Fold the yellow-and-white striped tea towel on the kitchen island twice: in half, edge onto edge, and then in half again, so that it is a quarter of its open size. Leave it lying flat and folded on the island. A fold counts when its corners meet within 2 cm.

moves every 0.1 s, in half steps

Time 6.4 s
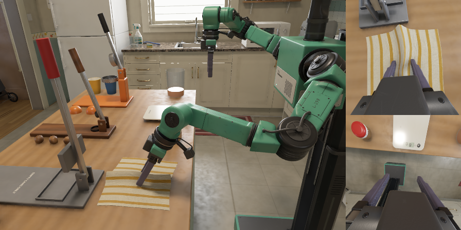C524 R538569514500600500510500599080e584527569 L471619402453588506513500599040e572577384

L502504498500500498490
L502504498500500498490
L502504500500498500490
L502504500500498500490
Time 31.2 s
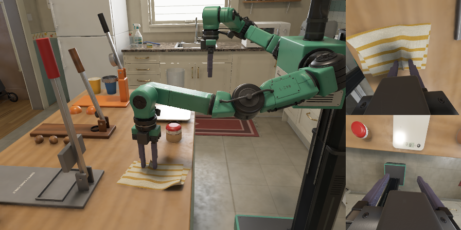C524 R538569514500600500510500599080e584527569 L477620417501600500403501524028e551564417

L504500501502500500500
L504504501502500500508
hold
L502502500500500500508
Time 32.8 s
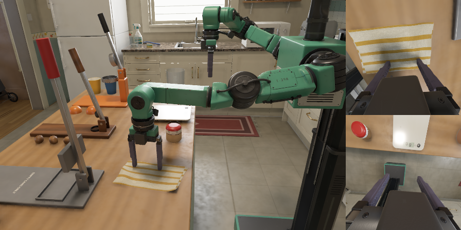C524 R538569514500600500510500599080e584527569 L475620418501600501403500524075e549557422

Le500486512
L504502499
hold
hold
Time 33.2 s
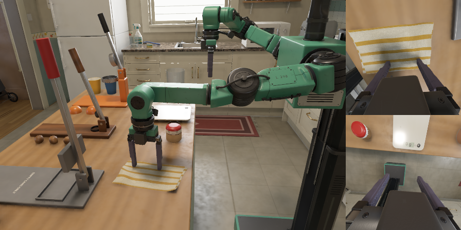C524 R538569514500600500510500599080e584527569 L475620418501600501403500524075e548555423

L504484499e504508487
L505466493e506512473
L507456481496500501500e506510471
L509458466494500503497
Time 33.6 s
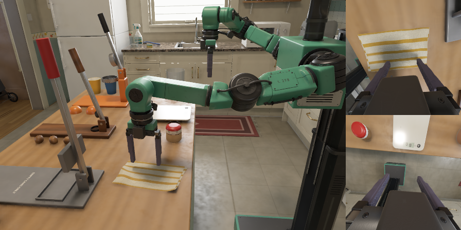C524 R537569514500600500510500599080e584527569 L474613415500600499403500524076e549557418

L506472448490502504500
L506490432486502502500
L503498429484502504497
L502502433486502504500
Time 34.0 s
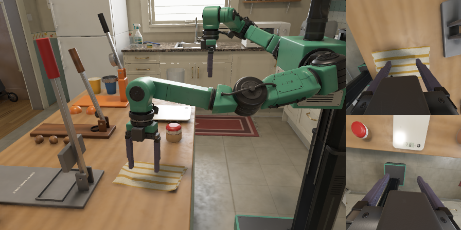C524 R537569514500600500510500599080e584527569 L474611400497599490403500526070e550559412

L502510447490500504500
L503518465
L504514485
hold
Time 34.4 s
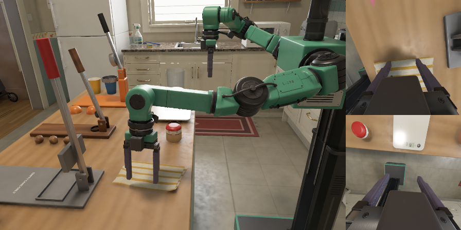C524 R538569514500600500510500599080e584527569 L474614394496599487403500526070e550558411

hold
hold
hold
hold
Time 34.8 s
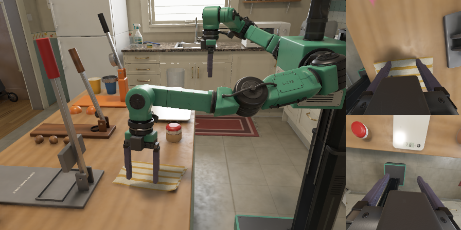C524 R538569514500600500510500599080e584527569 L474614394496599487403500526070e550558411

hold
hold
L507498503
hold
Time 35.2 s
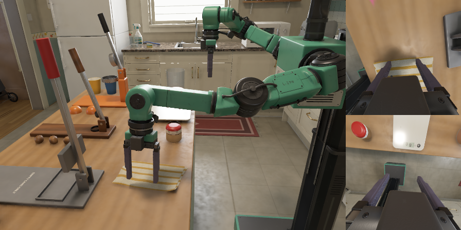C524 R537569514500600500510500599080e584527569 L474614394496599486403500525070e550559411

hold
hold
L506502501
L507504503
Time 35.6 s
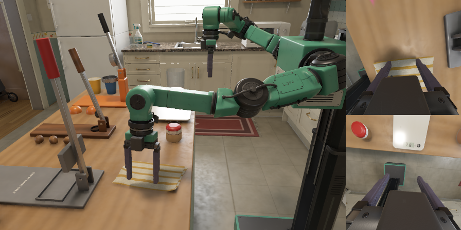C524 R538569514500600500510500599080e584527569 L474614394496599487403500525070e550559411

L507506505
L507508505
L507508503
L505508505
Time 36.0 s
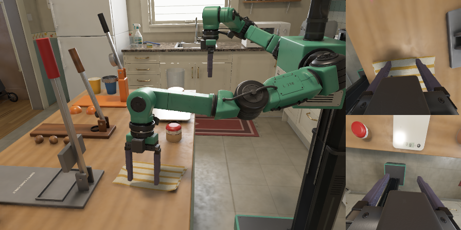C524 R538569514500600500510500599080e584527569 L474616395496599487403500526070e551561411

L505508503
L507508503
L507508503
L504508501
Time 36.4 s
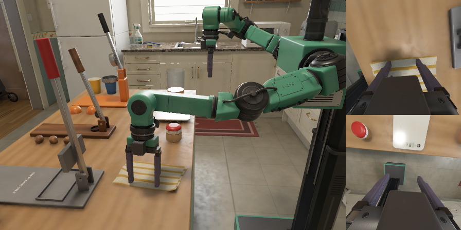C524 R538569514500600500510500599080e584527569 L474619395496599486403500526070e551562411

L504508499
L506506499
L506508501
L506510501
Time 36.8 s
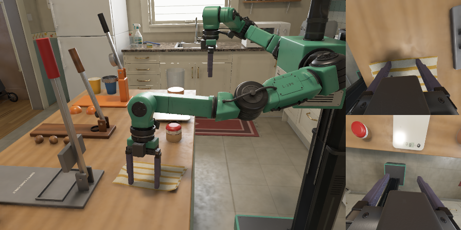C524 R538569514500600500510500599080e584527569 L474620395496599486403500526070e551562412

L504498499
L504498499
hold
hold
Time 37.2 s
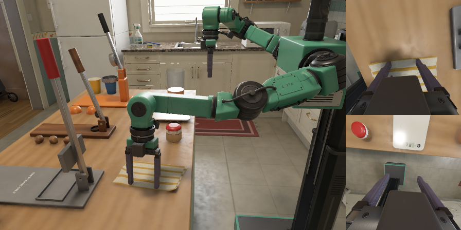C524 R537569514500600500510500599080e584527569 L474620395496599487403500526070e551561412

hold
hold
L504502501
L504504501500500500490
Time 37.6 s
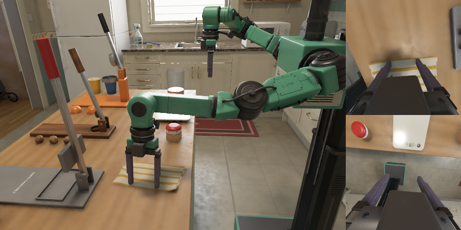C524 R538569514500600500510500599080e584527569 L474620395496599486403500526070e551561412

L506504501500500500490
L507504503500500500490
L504504501500500500490
L504504499500500500490
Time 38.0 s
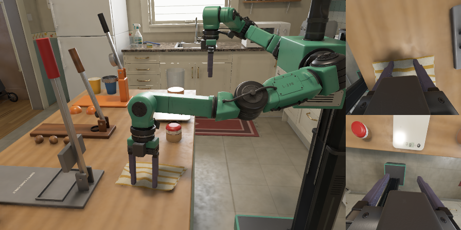C524 R538569514500600500510500599080e584527569 L475620396496599486403500526051e551562412

L504504499500500500490
L504504501500500500490
L502504502500500500490
L502504500500500500490
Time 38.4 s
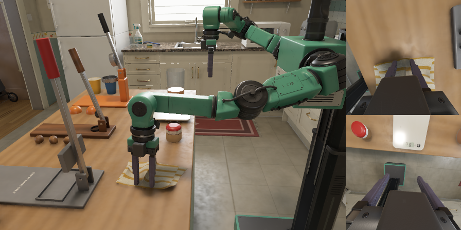C524 R538569514500600500510500599080e584527569 L475620396496599486403500525033e551561412

L502504500500500500490
L502504502502500500490
L502504502502500500490
L502504500500500500490
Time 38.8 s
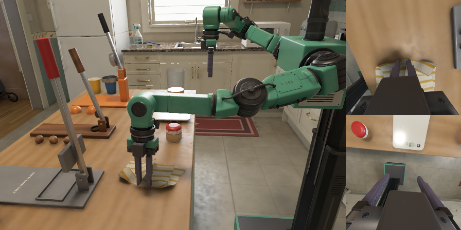C524 R538569514500600500510500599080e584527569 L475620396497599487403501526017e550560413

L504504501500500502491
L504504501500500502492
L504506501500500500492
L504506501500500500493
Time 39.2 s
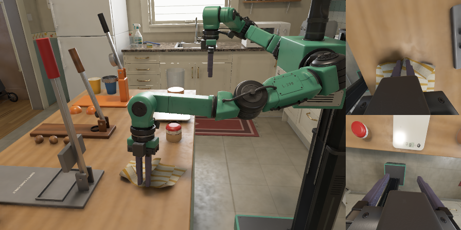C524 R538569514500600500510500599080e584527569 L475620396496599486403500526013e551561412

L504506499500500500494
L504506499500500500494
L504506499500500500494
L504506497500500500494
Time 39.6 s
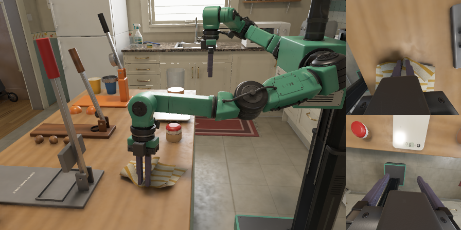C524 R538569514500600500510500599080e584527569 L475620396496599486403500526012e551562412

L504506497500500500494
L504506497500500500494
hold
hold
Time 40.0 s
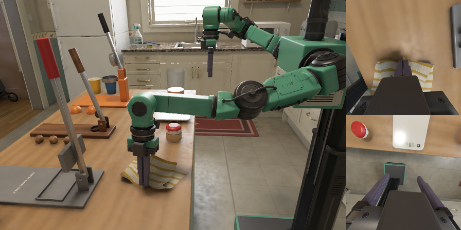C524 R538569514500600500510500599080e584527569 L474620396496599487403500526003e551561412

hold
hold
hold
hold
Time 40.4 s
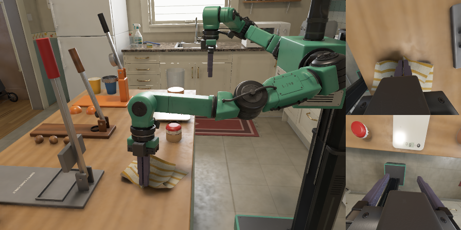C524 R538569514500600500510500599080e584527569 L474620396496599487403500526003e551561412

hold
hold
hold
hold
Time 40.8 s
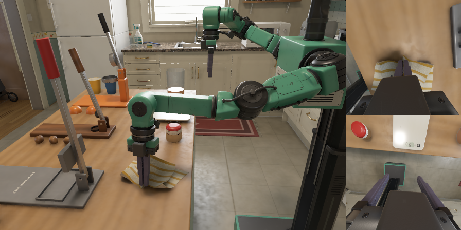C524 R538569514500600500510500599080e584527569 L474620396496599487403500526003e551561412

hold
hold
hold
hold
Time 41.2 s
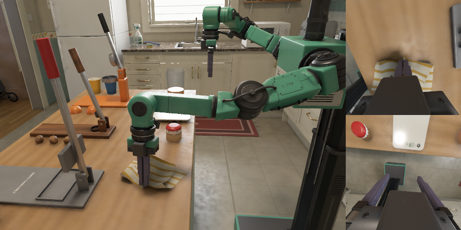C524 R538569514500600500510500599080e584527569 L474620396496599487403500526003e551561412

L506494497
L506482497
L506474499
L506472501
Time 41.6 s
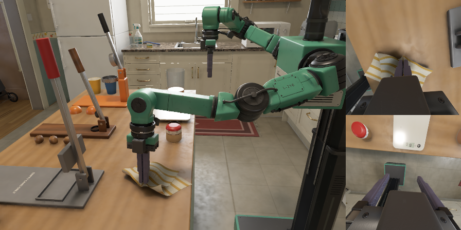C524 R537569514500600500510500599080e584527569 L475616396496599487403500526003e551562410

L507480503
hold
hold
hold
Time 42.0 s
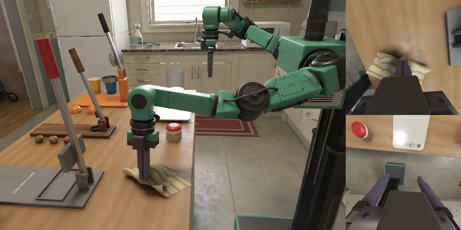C524 R538569514500600500510500599080e584527569 L475615396496599486403500526003e551562410

hold
hold
L506500501
L506506501
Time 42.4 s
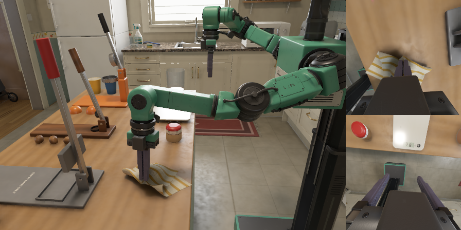C524 R538569514500600500510500599080e584527569 L475615396496599486403500526003e551562410

L504510501
L504510501
L504510501
L504510499
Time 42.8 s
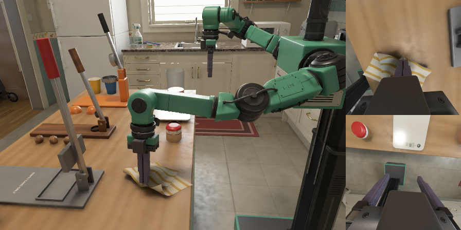C524 R537569514500600500510500599080e584527569 L475618396496599487403500526003e551562411

L504510499
L504508501
L506508501
L506510501
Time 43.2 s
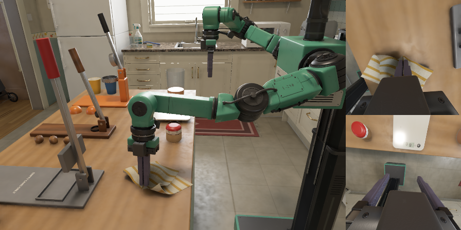C524 R538569514500600500510500599080e584527569 L475620396496599486403500526003e551563411

L506512501
L504496501
hold
L504500499
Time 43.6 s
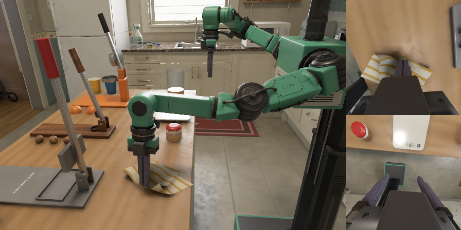C524 R537569514500600500510500599080e584527569 L475620396496599486403500526003e551562412

hold
hold
hold
L504502499
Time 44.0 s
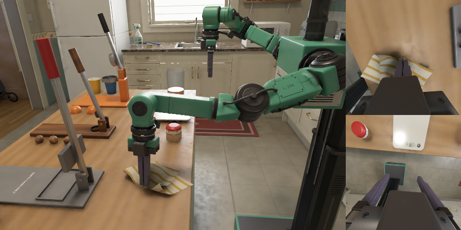C524 R538569514500600500510500599080e584527569 L475620396496599487403500526003e551563411

L504504499500500500508
L504504501
L504504501500500500520
hold
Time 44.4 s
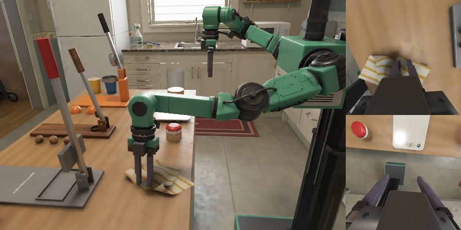C524 R538569514500600500510500599080e584527569 L475620396496599486403500526022e551562412

L506504497500500500513
L506504499
L506504499500500500514
hold
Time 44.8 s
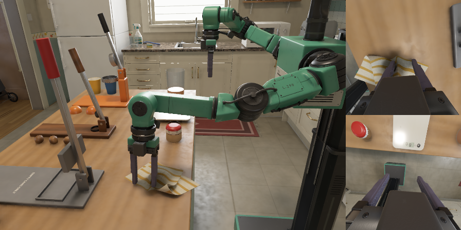C524 R538569514500600500510500599080e584527569 L475620396496599486403500526048e551563411

L506504497500500500512
hold
L506504499500500500513
hold
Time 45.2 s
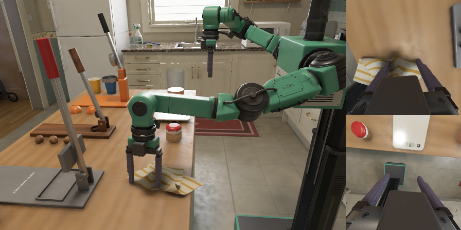C524 R538569514500600500510500599080e584527569 L475620396496599486403500526072e551563411

L504504497500500500508
hold
L504502499
hold
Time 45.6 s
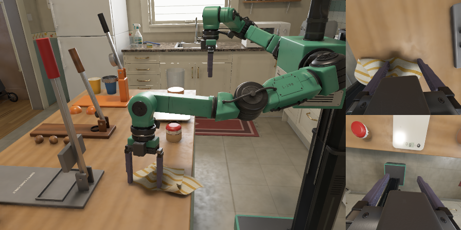C524 R538569514500600500510500599080e584527569 L475620396497599486403500526079e551562412

hold
hold
hold
hold
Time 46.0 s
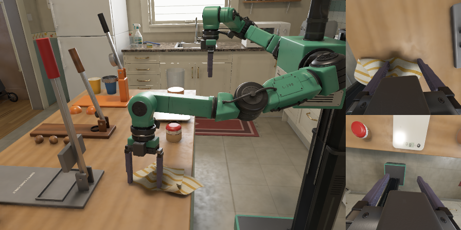C524 R538569514500600500510500599080e584527569 L475620396497599486403500526079e551562412

hold
hold
L506488497
L505472495500500500497
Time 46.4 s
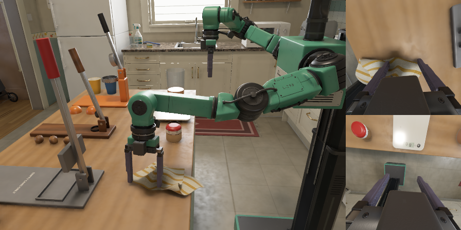C524 R537569514500600500510500599080e584527569 L475618396497599486403500526080e551562411

L503456495
L506450499502502500485
L516458510506510499500
L523472521508520497484
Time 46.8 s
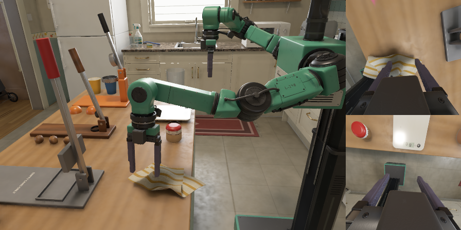C524 R538569514500600500510500599080e584527569 L476609397497599489405500531052e551561409

L529486528511526494500
L532496534513528494487
L532498534511526494500
L527496530511524494500
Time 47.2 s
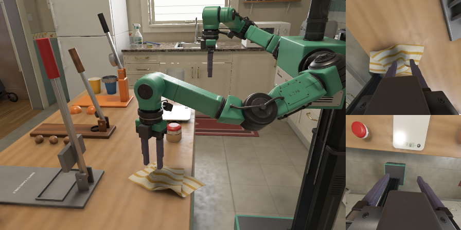C524 R537569514500600500510500599080e584527569 L482608404499600498413500550036e555567404

L517498518508514497500
hold
L504500501
hold
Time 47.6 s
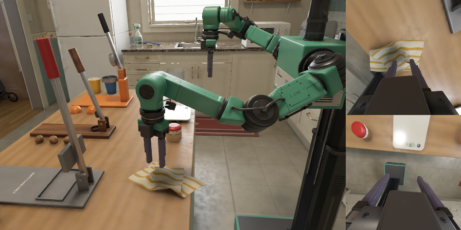C524 R537569514500600500510500599080e584527569 L483608405500600500415500553036e555568404

L504498501500500500503
L504502501
L504508499
L502510500
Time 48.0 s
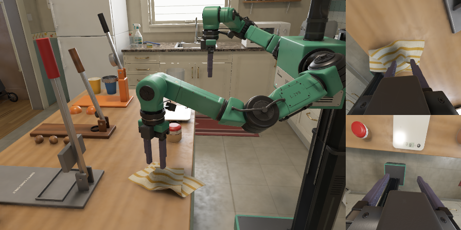C524 R538569514500600500510500599080e584527569 L483609405500600500415500553039e555569404

L502510500
L502510502
L502508502
L504510499
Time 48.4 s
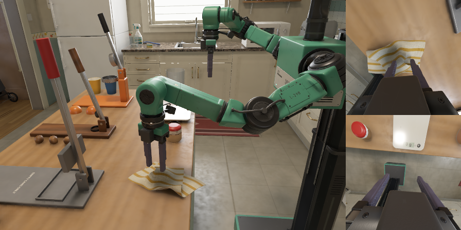C524 R537569514500600500510500599080e584527569 L483612405500600500415500553039e556569404

L504510499
L502508500
L502508502
L504510501
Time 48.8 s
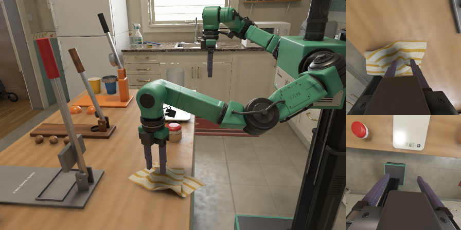C524 R538569514500600500510500599080e584527569 L483614405500600500415500553039e556570404

L504510501
L502508500
L502510500
L502510500
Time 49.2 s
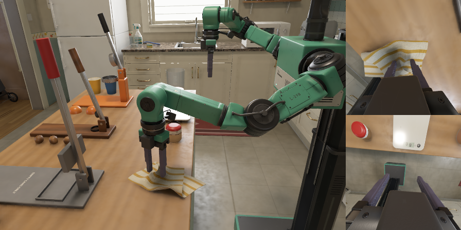C524 R538569514500600500510500599080e584527569 L483617405500600500415500553039e556571404

L504510501
L504510501
L504508499
L502508500
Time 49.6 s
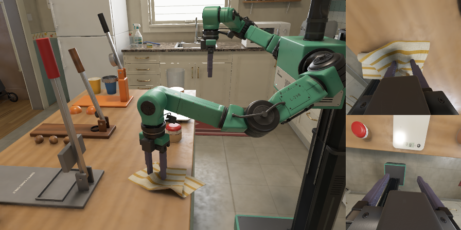C524 R538569514500600500510500599080e584527569 L483619405500600500415500553039e557572404

L502508500
L502510502
L502512502
L502498500
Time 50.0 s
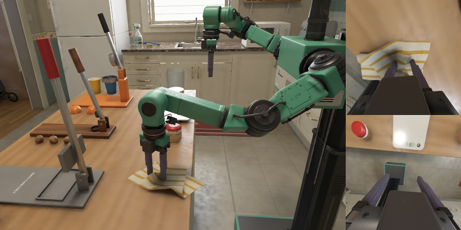C524 R538569514500600500510500599080e584527569 L483620405499600500415499553039e557572404

hold
hold
hold
hold
